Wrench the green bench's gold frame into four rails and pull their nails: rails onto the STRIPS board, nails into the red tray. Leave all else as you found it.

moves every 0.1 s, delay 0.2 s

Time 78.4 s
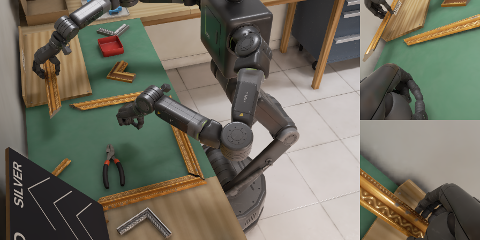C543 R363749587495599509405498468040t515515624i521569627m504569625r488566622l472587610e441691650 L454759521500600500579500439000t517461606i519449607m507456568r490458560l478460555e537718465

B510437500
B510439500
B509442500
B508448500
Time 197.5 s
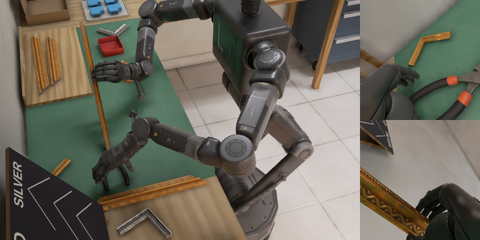C543 R421728548404495471525434429040t515518625i520572625m503572625r488571622l472568609e468721655 L442768472495600498595506530096t515512623i521394624m504394625r487393621l472396602e537712441

R503502494 L502509499
R503500494 L501509501
R503500493t501540486i500477493r499496500
R503501494 L501501501
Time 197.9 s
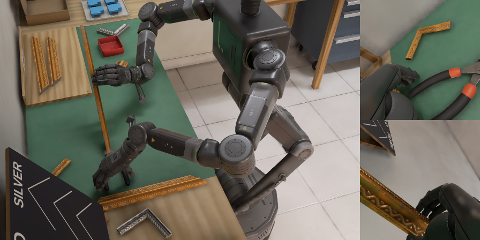C543 R421730546404495471525434429040t515518625i520572625m503572625r488571622l472568609e468723652 L443772469500600500596500529096t515512623i521394624m504394625r487393621l472396602e537712441

R502500496
Rr501494499
hold
hold
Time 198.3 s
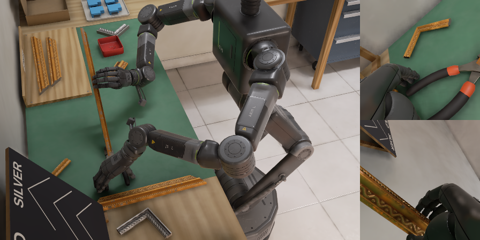C543 R422731543404495471525434429040t515518625i521573625m503572625r487571622l472568609e467724650 L443774469500600500596500529096t515512623i521394624m504394625r487393621l472396602e537713442

R501499501
hold
R501500502501500500500
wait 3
Lt500493501i500510501m500506500r500506500l500504502
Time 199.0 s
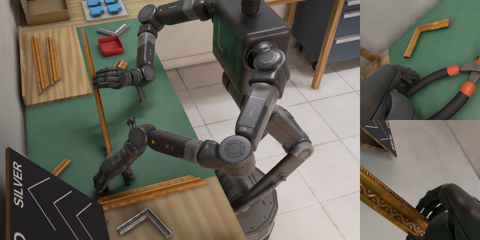C543 R422731543404496471524434429039t516518625i521572625m503572625r487571622l472568609e467724650 L443774469500600500596500529096t515512623i521394624m504394625r487393621l472396602e537713442

Lt500488501i500515501m500512500r500512500l500509504
Lt500487501i500507501m500512500r500513500l500509504
Lt500496501m500505500r500506500l500504502
Lt501504501i500502500r500505500l500501500
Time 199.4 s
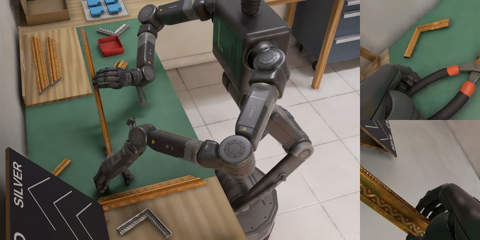C543 R422731543404496471524434429039t516518625i521572625m503572625r487571622l472568609e467724650 L443773469500600500596500529085t514505624i521406625m504403625r487403621l473405607e537713442

Lt501499501i500507500m500501500r500505500l500501500
Lt500496501i500507500r500501500l500498499
Lt500492501i500506500m500502500r500503500l500501501
Lt500492501i500506500m500503500
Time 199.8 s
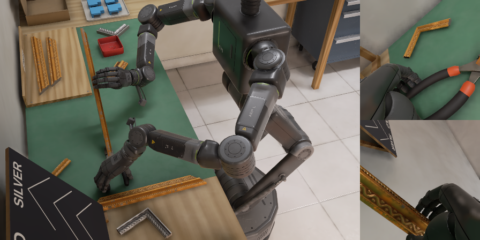C543 R422731543404496471524434429039t516518625i521572625m503572625r487571622l472568609e467724650 L443773469500600500596500529081t515504625i521409625m504406625r487410621l473409608e537713442

Lt501491501i500507500
Rt499540486m501485494 Lt500490501i500508500m500503500r500502500l500502501
Lt500488501i500509500m500503500r500503500l500502500
Lt500487501i500510500m500503500
Lt501485501i500511500m500503500l500501500
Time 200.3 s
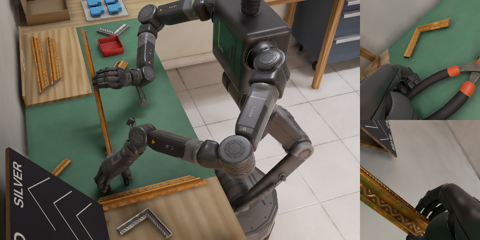C543 R422731543404496471524434429039t516518625i521572625m503572625r487571622l472568609e467724650 L443774469500600500596500529077t515501626i521410625m504408625r487411621l473410609e537713442

Lt501484500i500512500m500504500r500503500
Lt501483500
Lt500481500i500513500m500504500l499497499
Lt500479500i500515500m500505500r501504500l499498499
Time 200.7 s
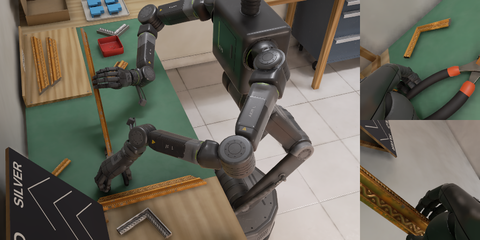C543 R422731543404496471524434429039t516518625i521572625m503572625r487571622l472568609e467724650 L443774469500600500596500529075t515500625i521410625m504410625r487411621l474416611e537713442

Lt500478500i500516500m500506500l499498499
Lt501477500l499498498
Lt501475500i499517500m500506500
hold
Lt501473499i499518499m500507499r500504500
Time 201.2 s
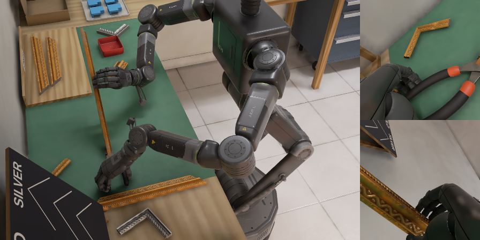C543 R422731543404496471524434429039t516518625i521572625m503572625r487571622l472568609e467724650 L443774469500600500596500529074t515500625i521411625m504410625r488412621l473416611e537713442

Lt501471499l500499500
hold
Lt501469499i500519499r500505500
Lt501468499i500520499m500507500
Lt501466498i500521499m500508500
hold
Rt498540486 Lt501464497i500522498
Lt501463497m500509499r500506500
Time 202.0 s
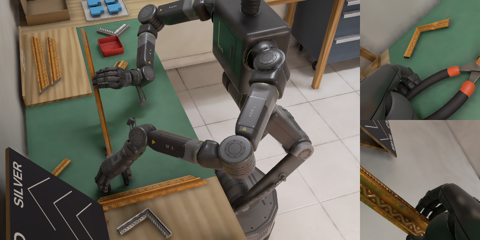C543 R422731543404496471524434429039t516518625i521572625m503572625r487571622l472568609e467724650 L443773469500600500596500529074t515500625i521411625m504411625r487412621l473414609e537713442

Lt501462497i499523498
Lt501460496i499524498
R502497498502500501500
R504492493505500502500e495493496 Lt501458495i500525498m500510499r501506500
R505489488507500503500e493490494 Lt502457495
R505489486508500503500 Lt502456495i500526498
R506488485509500503500 Lt502455494i499527497m501511499
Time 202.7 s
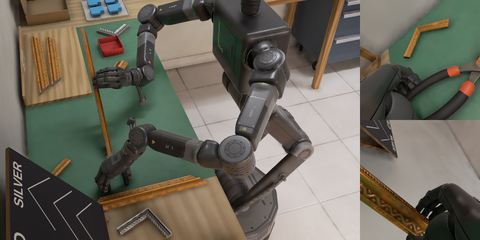C543 R422730542404495471525436427039t516518625i521572625m503572625r487571622l472568609e467723650 L443774469500600500596500529073t515500625i521411625m504411625r487412621l473414609e537713442

R508485483511499503500 Lt503453494
R509484481512499503500 Lt504452493i499528497
R509486479512499504500
R509487478513500504500 Lt505452491i500529496m500513498r500508500l500501500
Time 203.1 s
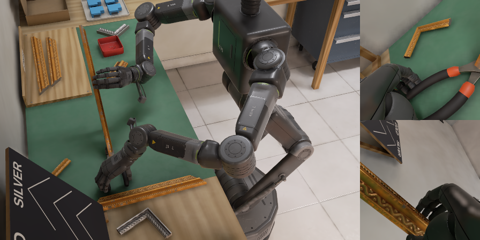C543 R424724536404495471527446420040t515517625i520572625m503571625r487569622l472568609e464719647 L443774469500600499596501529073t514499625i521411625m504411625r487412621l473414609e537713442

R509488478513500503500e489481482 Lt507453490i500529495m500513498r500508500l500502500
R509490478512499503500e489479480 Lt508452489i500530495
R509491477512499503500 Lt508451489i499531495m500513498r500508499
R510493476513499503500i501479494m501487496r500496499 Lt508450488
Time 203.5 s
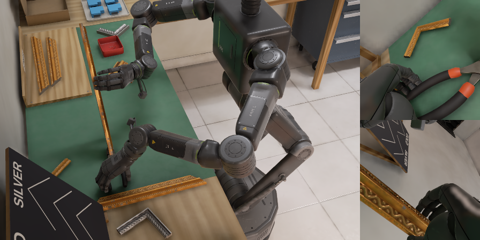C543 R427718528405495470529462412040t514517625i520572625m503571625r487570622l472568609e460713641 L443773469500600500596500529065t512494625i521414626m504414625r487415622l473415609e537713442

R510494475513500503500 Lt509449487i499531494m500514498
R510494475513500503500 Lt509448486i500532494r501508499
R510494475513500503500
R510496476512500503500e495475472
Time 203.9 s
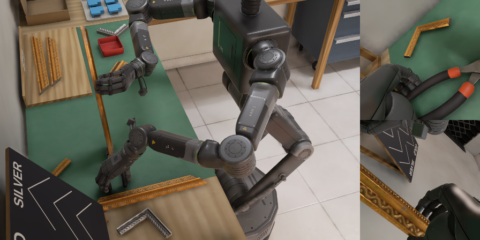C543 R429714518405495469532478408040t514516625i521571625m503571625r487569622l472568609e456705632 L443774469500600500596500529065t512494625i520414625m504414625r487415621l473416609e537713442

R509497477512500503500
R508498477512501503500 Lt509447486
R508499477512501503500t503542486i499480494
R508500477512501503500
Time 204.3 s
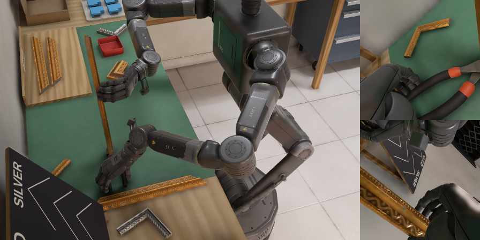C543 R433711508406495467533495406040t513516624i522571625m503571625r487569622l472568609e454695621 L443773468500600500596500529065t513494625i521414625m504414625r488416621l473416609e537713442

R508501478512500503500
R508502478512500503500e506478469
R508503478512500503500e508477468
R507502479511500502500
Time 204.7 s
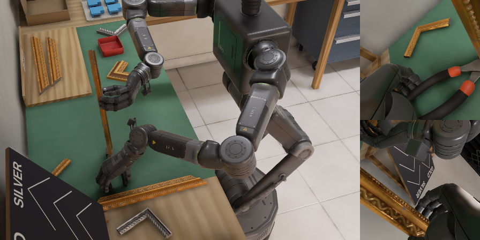C543 R436710497406495467532512406040t512517624i522571625m504571625r487570622l472568609e454687609 L443773469500600500596500529065t515494625i521414625m504415625r488416621l473416609e537713442

R506501481510500502500
R505497486507501502500t504542486i499479494r500496499 Lt507447486r499508500
R503491493
R500484503499500499500
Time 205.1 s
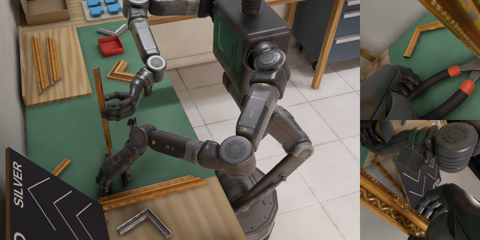C543 R439711488406496467531528409040t513517624i522571625m504571625r487570622l472568609e457679597 L443773469500600500596500529065t516495625i521414625m504415625r488417621l473416609e537713442

R497481514495499498500
R495480522491500497500t505542486r500498500 L499499501500501500500t501447486m500512498
R493479526489500497500 L497498501500503500500
R492479526489500497500 L496498500500504500500
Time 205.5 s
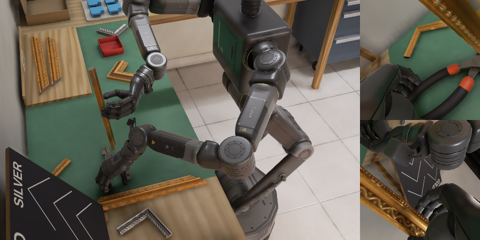C543 R439706488406497467531527409040t513517624i522572625m504572625r487569621l472568609e458676598 L443773469500600500596500529065t520495625i521414625m504415625r487418622l473416609e537713442

R492479527488500496500e495504530 L496498499500505500500
R494484521491500497500 L497498500t500447486r501506499
R498490511495500499500
L500499501500501501500
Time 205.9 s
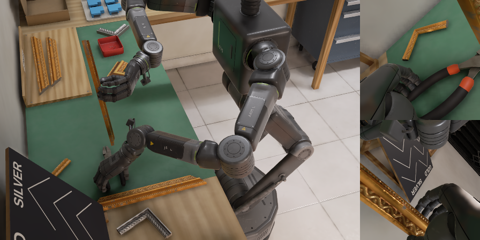C543 R436698498406497467532511406040t514517625i522572625m504572625r487568621l472568609e455678611 L441773469500600500597500524065t519495625i521414625m504416625r486418622l473416609e536713442

R501499501 Lt499447486m501512498r501507499
L501498500500500500500
R498498509498505495500 Lt499472497i500517499m500506499r500504500
R493497523495514487500 Lt501500500i499500500m499500500r500501500
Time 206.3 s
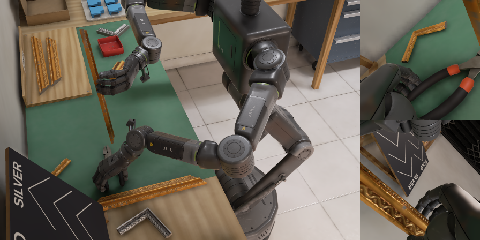C543 R435696501406496467532506406040t514517625i522572625m504572625r487568621l472568609e455679614 L441773468499600500598501522065t518495625i521414625m504415625r487418621l473416609e537713442

R490495533493520480500 Lt501501500i500499500m499499500r500499500l500499500
R489495536492522478500 Lt501501500i500498500m500499500l500498500
R488495536492522478500t505541485m501486494e500495506 L501493501i500498500m500498500r500498500l500497500
R487496536492522477500e501494508 L501483501t500501500i500498500m500497500r500497500e500496499
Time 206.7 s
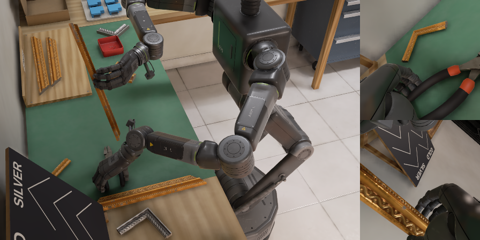C543 R432696509402511483517496401040t514517625i522572625m504572625r487568621l472568609e454679616 L441773468500600500597500522069t518498625i521413625m503414625r487417621l473416609e536713442

R486497536492522477500e500496509 L500476503500502500500t499508500i500490500m500488500r500488500l500490498e498488497
R486502536493521478500e499502510 L499478507500506500500t498510499i500489500m500487500r500484500l500487496
R485509540493517479500t503540486i498477493e499507522 L497483511500514500500t498506499
R483521546493511479500e500516540 L496491517500523500500t498501500l500495498
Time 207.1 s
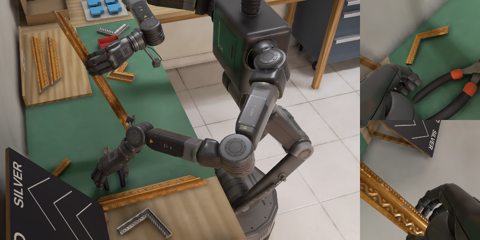C543 R427696525410542511482485403040t516518624i522573626m505572625r487568621l472568609e455677619 L441768469500600500598500521078t518501625i521408626m503409625r487411622l472410609e537710441

R486522540494505483500e502515539 L497497516500522500500
R493510522e502508523 L498497510500513501500
Lr501500500
R502498499500500500500 L501499499500500500500
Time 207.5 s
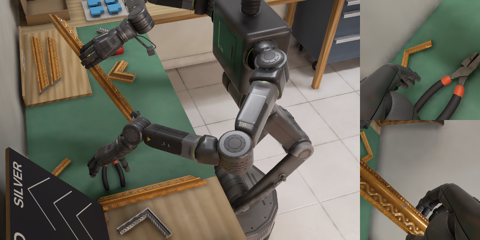C543 R421704542429567519461484409039t516518624i521573625m504572625r487568621l472568609e455682633 L439764474500600500600500495092t515507625i521400625m503400625r487399622l472401605e535707441

L501499499
hold
Rt501540486i500476493r501498500
hold
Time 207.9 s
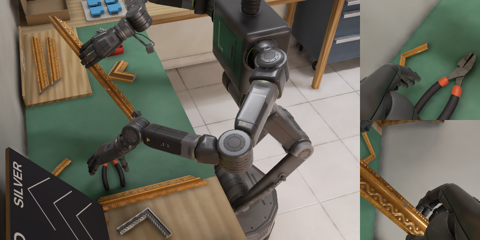C543 R421705543430569519460484410039t516518624i520573625m504572625r487568621l472568609e455683634 L439764474500600500600500492092t515507625i521400625m503399625r488399621l472401605e535707441

L501498502
hold
R500499501
hold
